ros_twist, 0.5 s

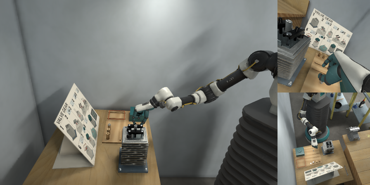R 494 -497 118, 22 3 -98, 79 -59 16, 13, tips 15 27 125, 15 67 126, 6 43 74, -10 40 66, -21 39 60. Base. Camera 975 153 698, -53 -73 -43, -83 55 8

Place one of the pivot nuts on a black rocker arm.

twist: {linear: {x: -0.025, y: -0.053, z: -0.079}, angular: {x: -0.10, y: 0.25, z: 0.63}}
gripper: {position: 0.013}
thumb: {thumb_x: 0.000, thumb_y: 0.000, thumb_z: 0.000}
index: {index_x: 0.000, index_y: 0.000, index_z: 0.000}
middle: {middle_x: 0.000, middle_y: 0.000, middle_z: 0.000}
ring: {ring_x: 0.000, ring_y: 0.000, ring_z: 0.000}
little: {little_x: 0.000, little_y: 0.000, little_z: 0.000}
cmd_vel: {linear: {x: 0.000, y: 0.000}, angular: {z: 0.000}}
